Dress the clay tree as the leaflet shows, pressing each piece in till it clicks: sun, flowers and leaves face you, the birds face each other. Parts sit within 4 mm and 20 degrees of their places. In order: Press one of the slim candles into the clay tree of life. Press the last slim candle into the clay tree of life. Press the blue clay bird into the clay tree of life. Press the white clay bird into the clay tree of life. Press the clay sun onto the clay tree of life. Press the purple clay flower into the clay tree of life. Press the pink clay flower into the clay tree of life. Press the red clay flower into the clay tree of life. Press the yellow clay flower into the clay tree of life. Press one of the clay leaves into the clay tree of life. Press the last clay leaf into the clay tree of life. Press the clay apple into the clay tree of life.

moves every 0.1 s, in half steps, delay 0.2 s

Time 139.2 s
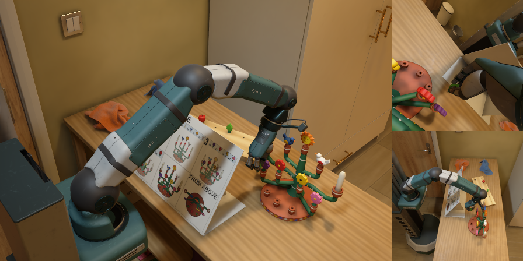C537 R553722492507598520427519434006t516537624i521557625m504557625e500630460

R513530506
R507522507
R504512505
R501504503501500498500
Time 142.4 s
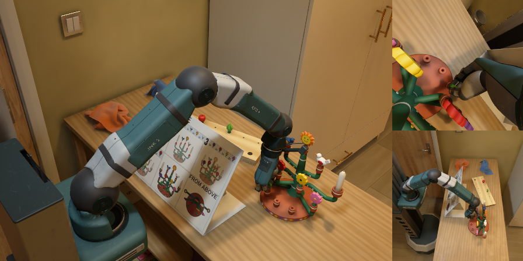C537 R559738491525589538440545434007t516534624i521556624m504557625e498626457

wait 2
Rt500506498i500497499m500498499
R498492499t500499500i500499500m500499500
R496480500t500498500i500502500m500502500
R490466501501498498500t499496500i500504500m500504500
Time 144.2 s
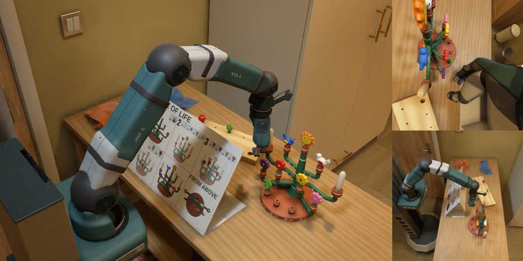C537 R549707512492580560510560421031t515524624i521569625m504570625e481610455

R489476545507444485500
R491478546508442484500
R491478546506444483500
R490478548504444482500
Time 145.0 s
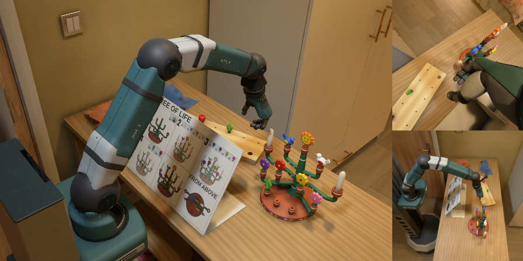C537 R544697531464581546577554465031t515524624i521569625m504570625e477609458

R486486550501446479500
R487490553499446478500
R486492554499446478500
R486492554498446476500
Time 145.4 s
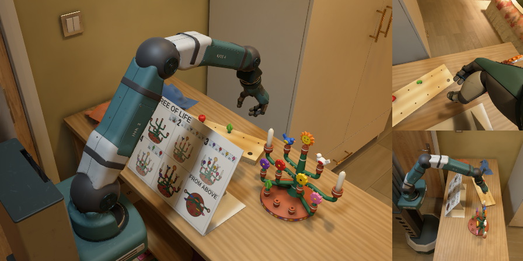C537 R541694541461587531591540501031t515524624i521569625m504570625e476610461

R483496555498446476500
R482500557496448476500
R481504561496448476500
R483510562494448475500
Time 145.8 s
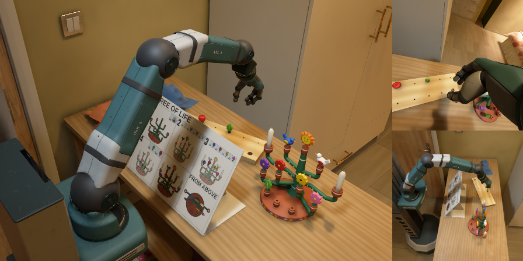C537 R538693554470595512588523542031t515524624i521569625m504570625e476613466

R482518564494446475500
R480528563494448475500
R480546563494448475500
R480562560494452475500
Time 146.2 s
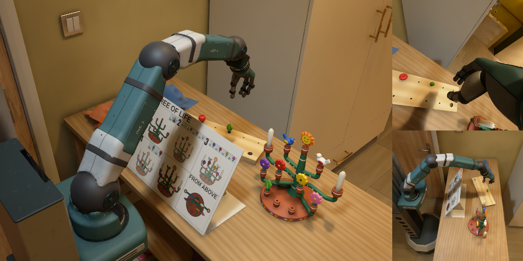C537 R535697566486599497568512572031t515524624i521569625m504570625e476620474

R486582550496466484500
R490592536498482492500
R495590520
R496580510
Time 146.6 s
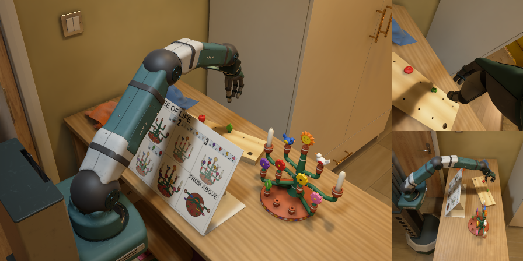C537 R533713577500600491548508587031t515524624i521569625m504570625e478631483

R498562503503500499500
R497544501
R498522499
hold
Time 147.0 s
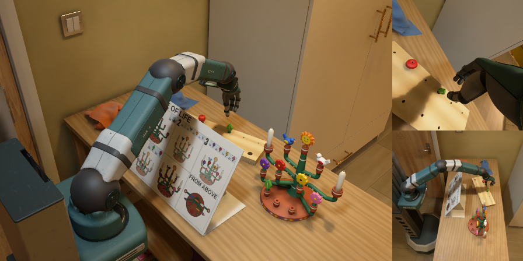C537 R533727578500600492547507588031t515524624i521569625m504570625e479637487

hold
hold
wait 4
R501532498t500505500i500497500m500495500
R503562499t500512500i500489500m500488500
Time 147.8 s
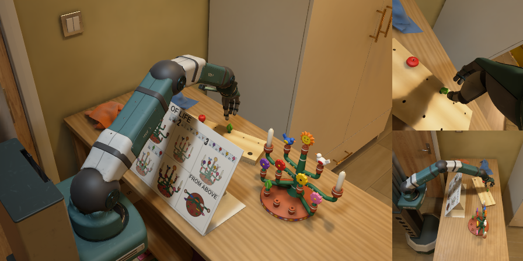C537 R533728578501600492547507588031t515524624i521569625m504570625e479637487

R503566499t500512500
R500550500500500500500t500504500i500496500m500494500
R498528499t500501500i500499500m500499500
R500514500t500507498i500495499m500497499
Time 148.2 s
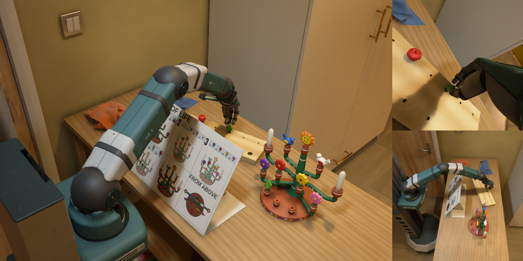C537 R533740578500600492548507588010t515534624i521560625m504559625e481644489

Rt500502500i500497500m500499500
Rt501509497i499495498m500496498
Rt502518493i499490496m500494497
Rt502519493i499489496m500493497
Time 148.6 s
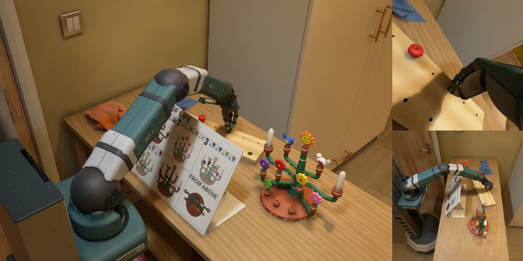C537 R533742578501600492548507588006t515536624i521558625m504557625e481645490

R498500499496490495500t502516494
R497500501495480490500t501515494
R497500501494476487500t501514495i500491497m500494498
R497500498494478487500t501513496i500492497m500495498
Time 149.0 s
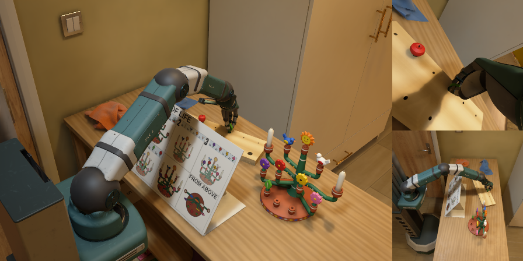C537 R533742578507599490539507592005t515537624i521557625m504557625e481645490

R498500499498486492500t501511496i500493497
Rt501510497i500494498m500496498
Rt500509497i500495498
Rt500508497m500497498
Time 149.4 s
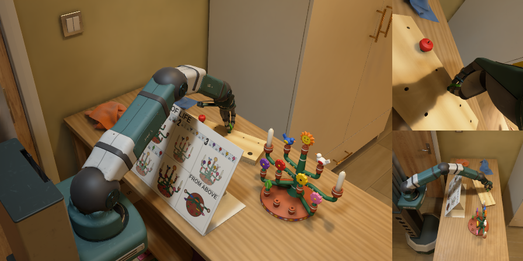C537 R532742578512599489532507594006t515537624i521558625m504557625e480644490

R501498498t500509497i499495498m501496498
R501484498t501510496i499494498
R501464498t501511496
R502440497m500495498
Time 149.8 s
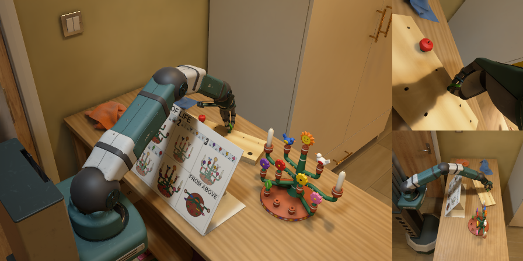C537 R533740578512599489532507594006t515537624i521558625m505557625e480644490

R502426489499502502500
R505418468500512507500
R508420444503526514500
R510434429506540520500
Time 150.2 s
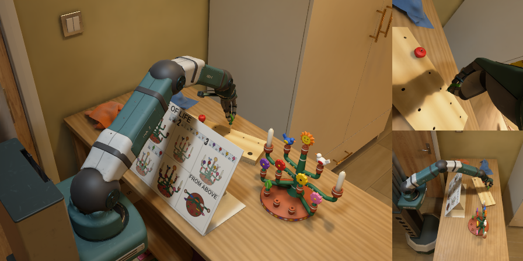C537 R533726575510599488536507593005t515537623i521558625m504557625e478634485

R513450421506550525500
R512464423505552526500
R513470426505554526500
R513476428505554526500
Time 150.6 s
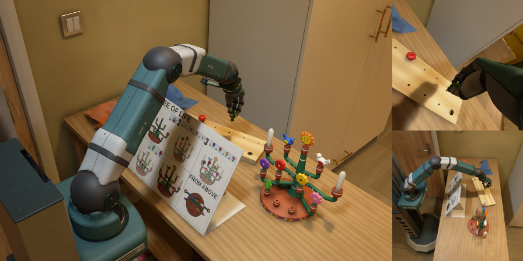C537 R534715559491599494563511577005t515537623i521558625m504557625e477620474

R516480432505554526500
R516484435503554525500
R514486436500554526500
R512488437500554526500
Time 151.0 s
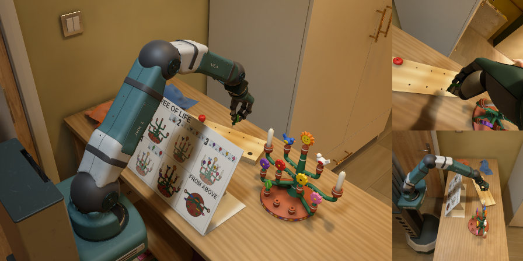C537 R536710545471596506585523547005t515537623i521558625m504557625e476614466

R513490440499554525500
R512490442497554524500t500510497i500493498
R512492442494554525500
R512492442494554525500
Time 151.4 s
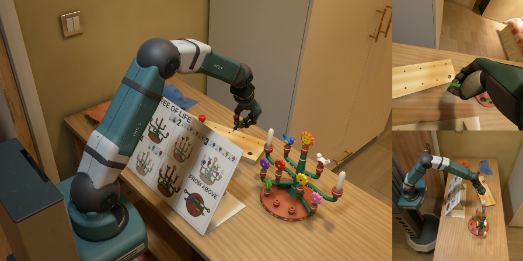C537 R537708533459589521591539510005t515537623i521558625m504557625e477610460

R512494442494554522500
R511496443492554521500
R510496445492554521500
R512496446490554520500
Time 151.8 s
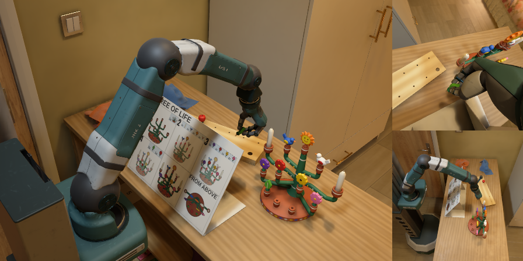C537 R539706520456582537577555468006t515537624i521557625m504557625e478608456

R511496448487554520500
R511496448487554520500
R511498448487554518500
R509498447485554517500
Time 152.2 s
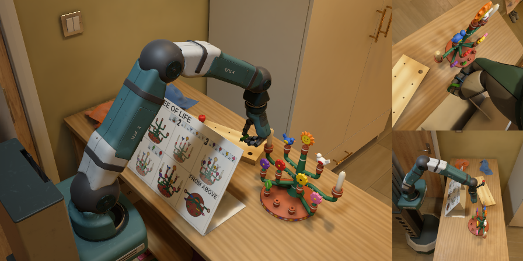C537 R542705509462580547548560437006t515537624i521557625m504557625e480608453

R511500448483554516500
R512502449483554516500
R512502449482554515500
R512502449480554514500
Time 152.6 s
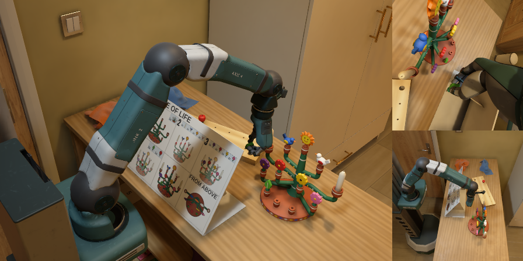C537 R545705497473582551511555417006t515537624i521557625m504557625e483609451

R513504447478554513500
R515506448479554511500
R518508448478554510500
R521510447478552510500
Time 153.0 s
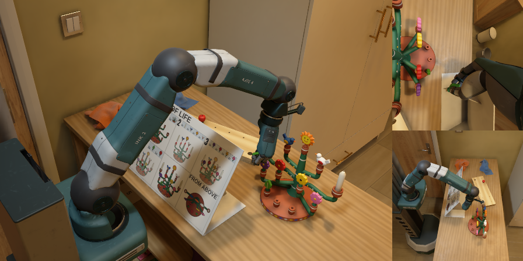C537 R548706485486588546471541414006t515537624i521557625m504557625e488612449

R525516447476552509500
R532522447474554508500
R538530448475554506500
R552542457476548504500
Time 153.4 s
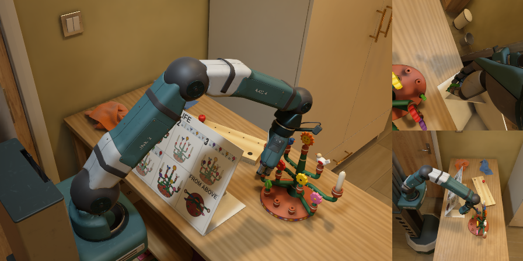C537 R554709474495593535440526424006t515537624i521557625m504557625e495618447

R562554468479542504500
R566564488486526503500
R559562508
R545550518
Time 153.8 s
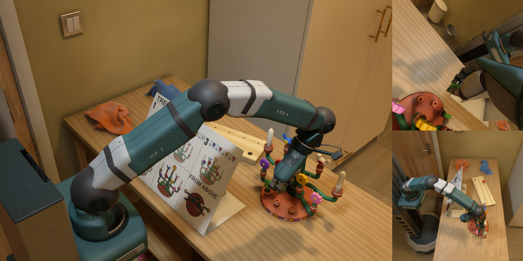C537 R567720466500598522419513443006t515537624i521557625m504557625e509634447

R532536520
R522524518
R515516514501498498500
R507508507
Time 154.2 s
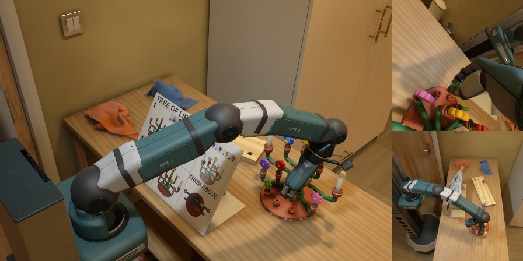C537 R575729470500598521419513443006t515537624i521557625m504557625e515648449

hold
R500500500
hold
hold
R502504497
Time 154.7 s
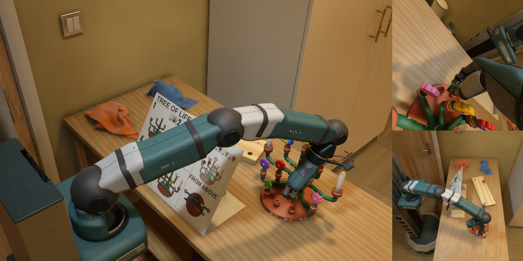C537 R576730471501598522419513442006t515537624i521557625m504557625e515650450

R504508493
R504512493
R502512497
R500514500
R501518503501500498500
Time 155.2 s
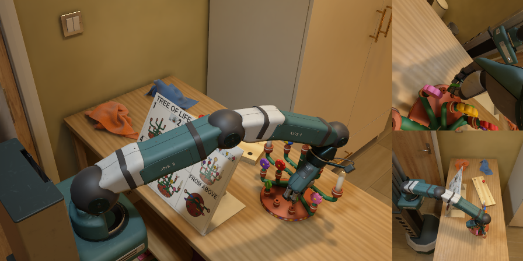C537 R576732470500598522419513443006t515537624i521557625m504557625e516652449

R501516505503498495500
R500510507506494490500
R499506506510490487500
R500506504510490487500
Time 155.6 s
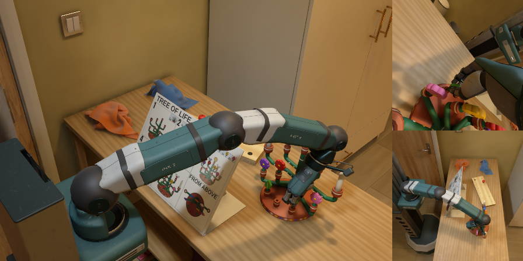C537 R577735471503597524420516442006t515536624i521557625m504557625e515650450

R501506503505494491500
hold
R502500501
hold
